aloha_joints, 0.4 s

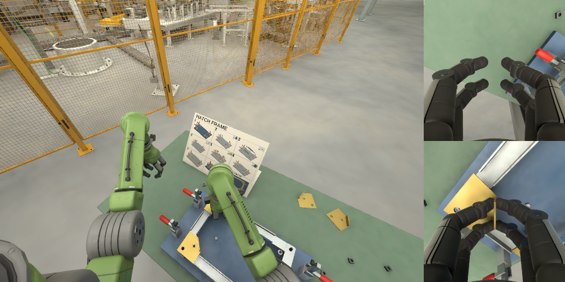R joints -31 -15 52 76 57 -144 -109, 420 1 970, 3 1 -100, -96 -28 -3, 0, tips 19 -5 146, 18 7 146, -18 7 146, -18 -6 146. L joints 10 -7 87 32 59 -147 136, 522 275 1075, -1 0 -100, -5 -100 0, 17, tips 18 17 146, 18 -17 146, -18 -16 146, -18 17 146. Torso joints 824. Base. Camera 115 6 1674, 71 4 -70, 6 -100 0
[0.173, -0.123, 1.511, 0.566, 1.032, -2.561, 2.382, 0.14, 0.018, 0.017, 0.146, 0.018, -0.017, 0.146, -0.018, -0.016, 0.146, -0.018, 0.017, 0.146, -0.534, -0.256, 0.906, 1.325, 0.994, -2.521, -1.897, 0.00, 0.019, -0.005, 0.146, 0.018, 0.007, 0.146, -0.018, 0.007, 0.146, -0.018, -0.006, 0.146, 0.824, 0.000, 0.000, 0.000]

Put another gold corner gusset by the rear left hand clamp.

[0.173, -0.123, 1.511, 0.566, 1.032, -2.561, 2.382, 0.14, 0.018, 0.017, 0.147, 0.018, -0.018, 0.147, -0.018, -0.017, 0.146, -0.018, 0.018, 0.146, -0.534, -0.245, 0.855, 1.341, 0.950, -2.465, -1.939, 0.00, 0.019, 0.022, 0.129, 0.018, -0.030, 0.119, -0.019, -0.031, 0.120, -0.019, 0.030, 0.119, 0.824, 0.000, 0.000, 0.000]
